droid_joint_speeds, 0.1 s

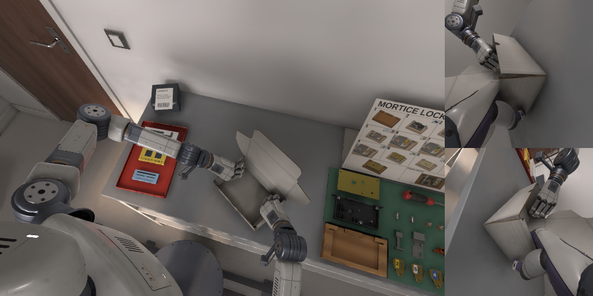R joints 5 33 -21 114 47 -59 -64, 493 -159 29, 53 -8 -85, 14 99 0, 15, tips 16 37 122, 21 68 125, 4 66 125, -13 65 122, -28 66 109. L joints 55 45 -91 106 33 -21 -26, 525 61 27, 68 -9 -73, 13 99 -1, 4, tips 15 -40 122, 20 -58 124, 4 -59 125, -12 -59 121, -27 -59 109. Torso joints 777. Base. Camera 246 -159 946, 31 31 -90, 65 -76 -4

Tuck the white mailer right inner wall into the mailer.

[0.02, 0.00, 0.00, 0.00, 0.01, -0.01, 0.00, 1.00, 0.001, 0.019, -0.010, -0.004, -0.017, -0.006, -0.001, -0.014, -0.005, 0.000, -0.014, -0.004, 0.004, -0.016, 0.000, 0.00, 0.00, 0.00, 0.00, 0.00, 0.00, 0.00, 1.00, 0.000, 0.000, 0.000, 0.000, 0.000, 0.000, 0.000, 0.000, 0.000, 0.000, 0.000, 0.000, 0.000, 0.000, 0.000, 0.000, 0.000, 0.000, 0.00]
